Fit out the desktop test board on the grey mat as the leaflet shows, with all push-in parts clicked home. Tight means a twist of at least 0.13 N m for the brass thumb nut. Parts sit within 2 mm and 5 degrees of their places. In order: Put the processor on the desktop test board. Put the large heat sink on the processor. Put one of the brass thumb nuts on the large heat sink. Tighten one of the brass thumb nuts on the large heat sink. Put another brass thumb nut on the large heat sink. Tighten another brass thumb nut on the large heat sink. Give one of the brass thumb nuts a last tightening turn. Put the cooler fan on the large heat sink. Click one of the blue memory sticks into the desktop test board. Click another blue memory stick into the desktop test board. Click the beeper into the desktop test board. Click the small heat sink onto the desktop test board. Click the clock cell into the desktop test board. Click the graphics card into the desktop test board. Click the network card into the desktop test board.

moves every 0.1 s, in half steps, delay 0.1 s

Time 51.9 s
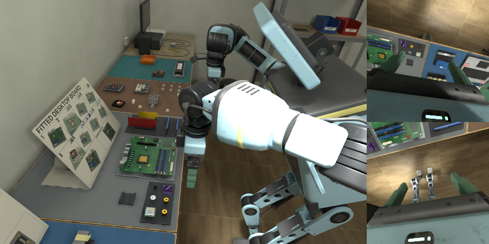C535 R536623477500600499506501600110e565580547 L513622367500600501495501400110e572562318

hold
B501499501
B504495502
B507490504
B510485507
B514480509
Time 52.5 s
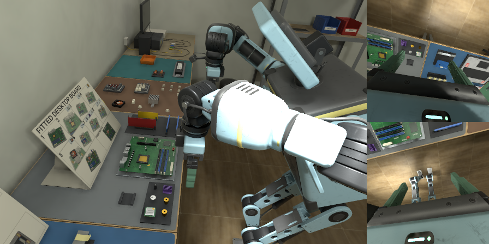C535 R533623480500600499504501600110e561580550 L511622369499600501496501400110e571562321

B517476511
B520473513
B522470514
B524467515
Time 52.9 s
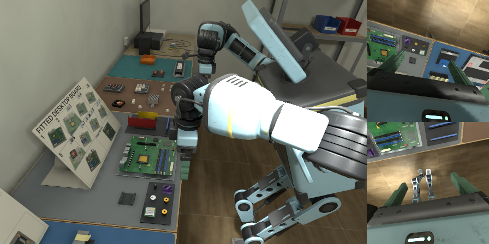C535 R524623488500600499500501600110e548580559 L505622377499600501500501400110e568562331

B526466516
B526465517
B527464517
B526464517
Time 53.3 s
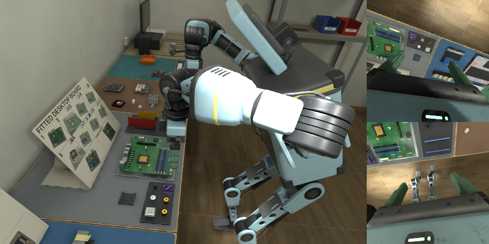C535 R512623497500600499496501600110e531580571 L498622385499600501505501400110e562562343

B526464516
B525466516
B523469515
B521471513
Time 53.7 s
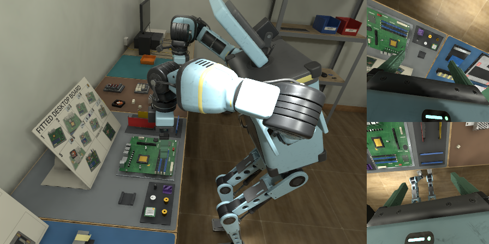C535 R496623508501600499491501600110e514580581 L489622396499600500510500401110e556562355

B518475511
B515479510
B513483508
B509487506
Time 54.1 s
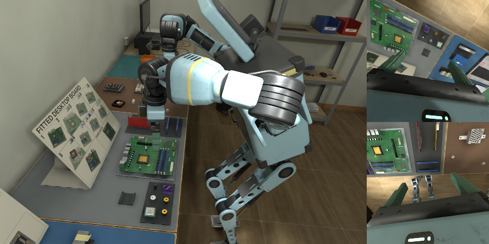C535 R488623513501600499488501599110e503580587 L484622401499600500513500401110e552562363

B506492504
hold
hold
hold
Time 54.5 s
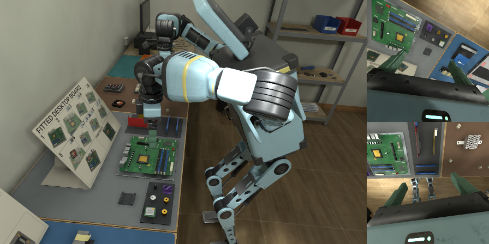C535 R485623515501600499487501599110e500580588 L482622402500600500514500401110e551562364

hold
L500498497
L503496490499498502500
L506496479497496500500
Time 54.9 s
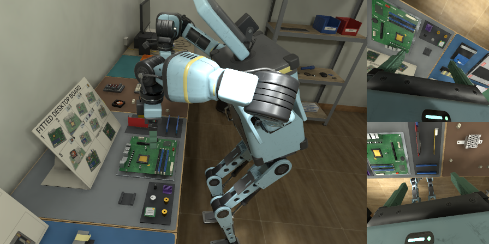C535 R486623514501600499487501599110e500580588 L483622401499600500514500401110e552562364

L510494470496494502500e519494495
L511492463496492502500e526494492
L515490458496490502500e531496489
L518490451496490502500e534498486
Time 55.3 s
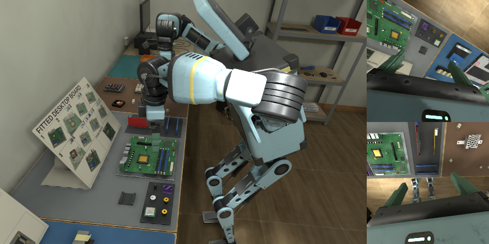C535 R486623514501600499487501599110e500580588 L485621394498600498519498402110e557561362

L523488444495488504500e541498483
L528490441495486504500e546500483
L530492438496486502500e547504481
L534494436496486502500e550508481
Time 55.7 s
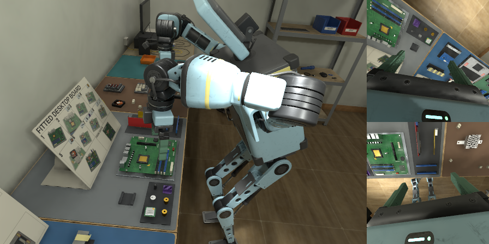C535 R486623514501600499487501599110e500580588 L491618382496600494529495404110e567562358

L539496436498484503500e553512480
L544500436499484502500e557518478
L545504439499486502500e554520479
L547512443500486500500e554526479
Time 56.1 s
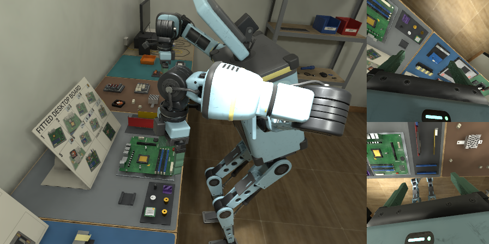C535 R486623514500600499487501599110e500580588 L501618366495600492541495409110e579565353

L546518447503486500500e551532479
L545522454504488501500e549538479
L543526460506490499500e544542479
L542532469506492499500e539546479
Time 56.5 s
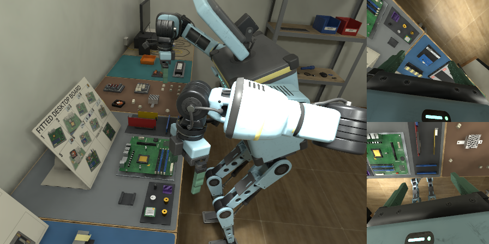C535 R486623514500600499487501599110e500580588 L511623356495600495549498413110e590574349

L535538477507494498500
L531542486507496498500
L523544493507498498500e521556483
L517542501508502499500e511562483
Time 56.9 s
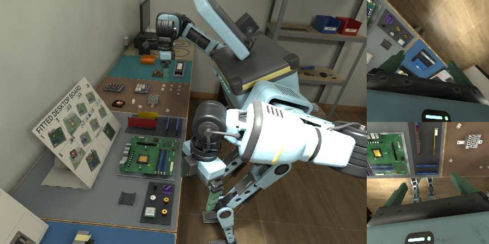C535 R486623514501600499487501599110e500580588 L517630353496600500552502414110e597585345

L511544509510504497500e504558485
L505542516507506498500e497554488
L500540523505510496500e489550489
L493536525504512498500e483550489
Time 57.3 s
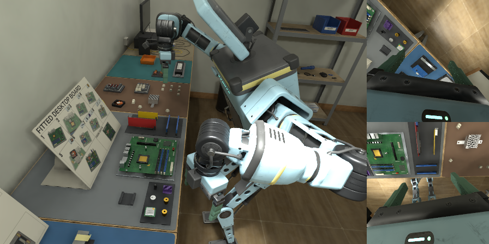C535 R486623514500600499487501599110e500580588 L519641356497600506548507412110e596597342

L491532528504512498500e479546491
L488528531503512500500e473542492
L484526533501514498500
L483520532500516500500
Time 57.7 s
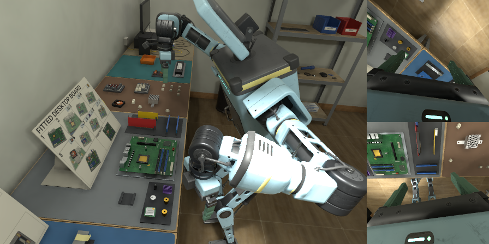C535 R486623514501600499487501599110e500580588 L517647362499600508540508409110e591607340

L483516532498516499500
L483512532497514500500e467522497
L482508529497514500500e468514498
L484506528497514500500e468508498
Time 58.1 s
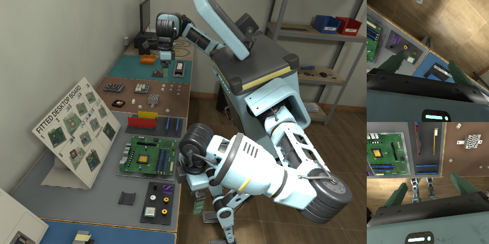C535 R486623514500600499487501599110e501579588 L513650369500600507529507405110e584611340

L485506526494512501500e469508501
L486502522494512501500e472502501
L488500519494510501500
L491500515494508501500
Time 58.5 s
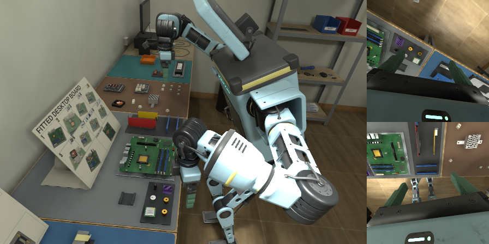C535 R486623514500600499487501599110e500580588 L510651374500600504520503402110e577612340

L492500514497508500500
L494500511497506500500
L497500508497504500500
L496498505
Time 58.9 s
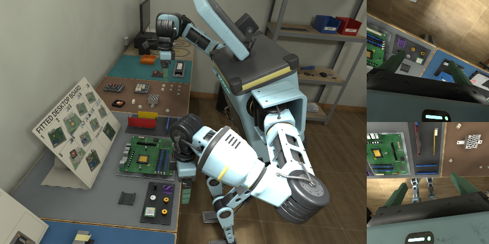C535 R486623514500600499487501599110e500580588 L508651377500600500515500401110e574613341

L498498503500502500500
Le500492500
hold
hold
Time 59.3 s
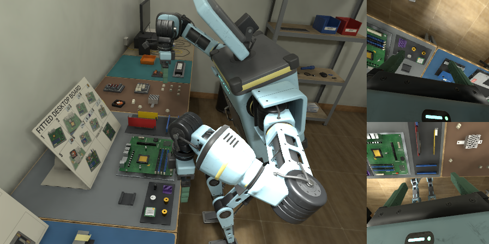C535 R486623514500600499487501599110e500580588 L508650377500600500514500401110e574612341

hold
L482500501500504500489
L463504502500508500468
L441526505500514500500
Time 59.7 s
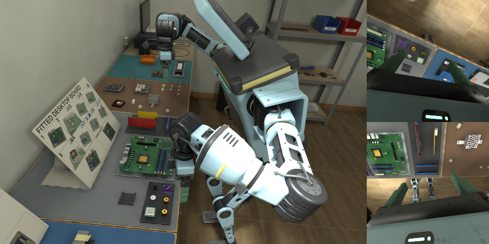C535 R486623514500600499487501599110e500580588 L505651377500600500512500401102e570613341

L428550508500518500466
L427568507500518500500
L432578506500514500485
L446584504499512502500
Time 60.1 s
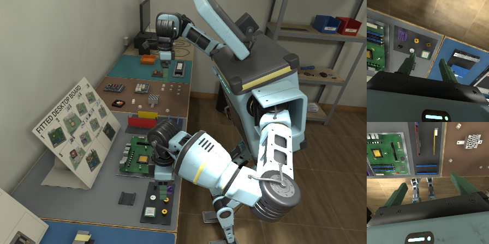C535 R486623514500600499487501599110e500580588 L490662378501600500500500400053e557620345

L459588504499510502500e472526514
L476576502
L489558501499502502500
L497530500
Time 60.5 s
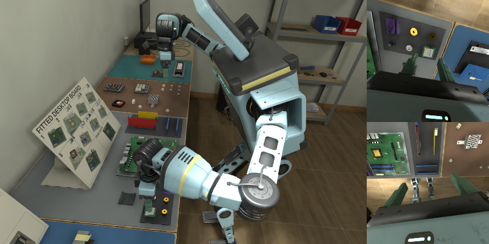C535 R486623514501600499487501599110e500580588 L483679379500600500494500400051e553625347

L500510500
hold
hold
L501512498500498500500
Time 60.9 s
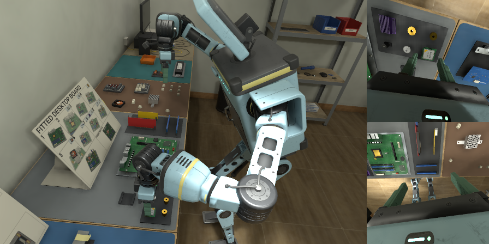C535 R486623514500600499487501599110e500580588 L483682379500600499494499400051e553626347

L502526497503496500500
L502530497
L500526497500498500500
L500518500
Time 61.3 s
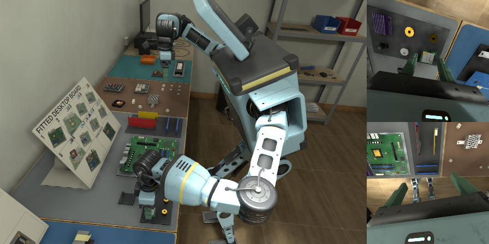C535 R486623514500600499487501599110e500580588 L483688378500600500496500400051e553628348

L499510502
hold
hold
L500500500500500500480
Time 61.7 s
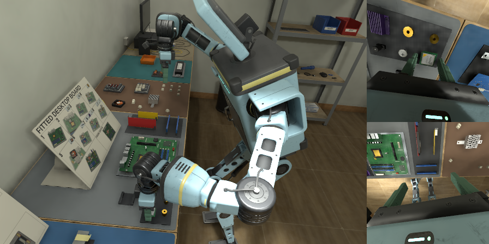C535 R486623514500600499487501599110e500580588 L483689379500600500496500400051e553628348

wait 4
L500500500500500500492
hold
hold
L500476500
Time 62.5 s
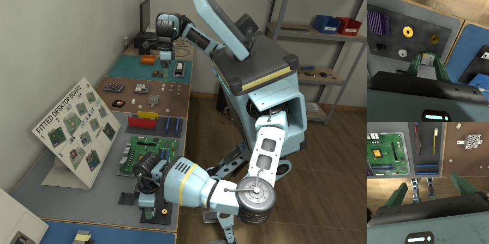C535 R486623514500600499487501599110e500580588 L483689379500600500496500400036e553628348

L500450503
L498428516500510500500
L494422534500524500500
L489436554500540500500
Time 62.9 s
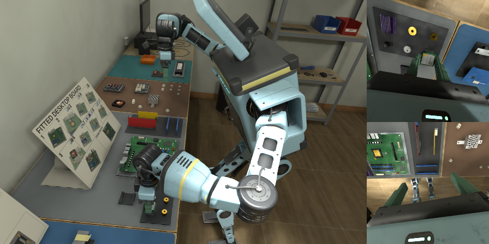C535 R486623514500600499487501599110e500580588 L483677381500600500491500400036e551624348

L485456569500550500500e453488522
L481470577500554500500
L483480578500556500500
L483488578501556498500
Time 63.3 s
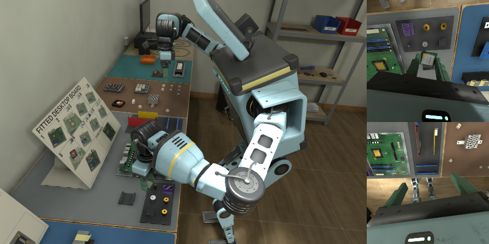C535 R486623514500600499487501599110e500580588 L479668396500600500454500411036e540623353

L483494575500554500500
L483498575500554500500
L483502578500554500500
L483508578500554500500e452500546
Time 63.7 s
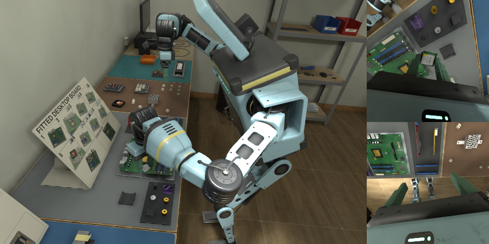C535 R486623514500600499487501599110e500580588 L474667415500600500419500441036e529625362

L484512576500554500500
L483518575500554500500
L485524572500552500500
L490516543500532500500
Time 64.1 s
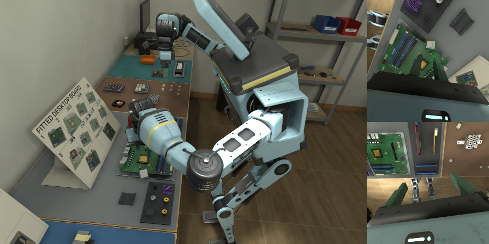C535 R486623514500600499487501599110e500580588 L471670430500600500403500474028e519626373

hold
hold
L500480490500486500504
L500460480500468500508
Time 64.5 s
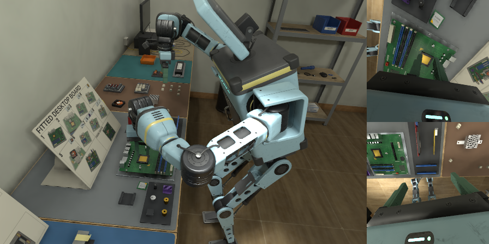C535 R486623514500600499487501599110e500580588 L470671433500600500402500482028e518625374

L501462466500446500500
L505476454500428500505
L505492448499422502500
L503506447499420502505
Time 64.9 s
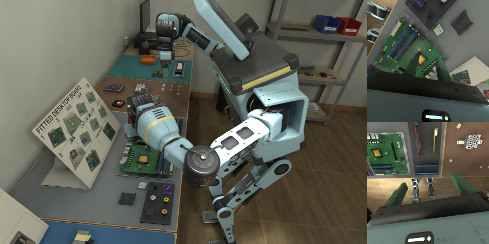C535 R486623514500600499487501599110e500580588 L471664423500600500423500436041e523624369

L503520447500420500500e532508469
L503536450502422501503e533512470
L503564457500432500500e531526476
L503586467500448500500e527536485
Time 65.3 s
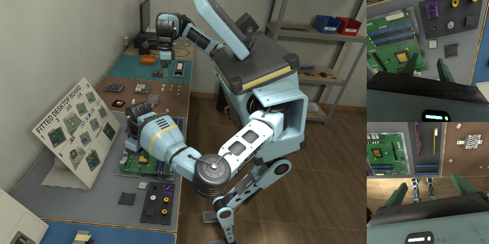C535 R486623514500600499487501599110e500580588 L472670413500600500465500406049e529627363

L501582483500472500500
L500564493
L500534500
hold
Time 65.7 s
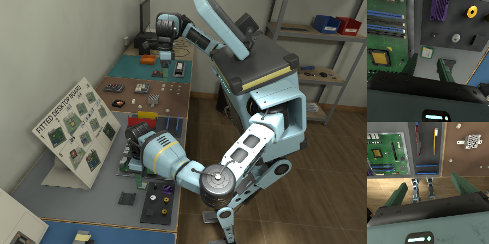C535 R486623514500600499487501599110e500580588 L472686410501600500483500401049e532633362

L500500500
L500500500
L500502500
L500514503
L502526504
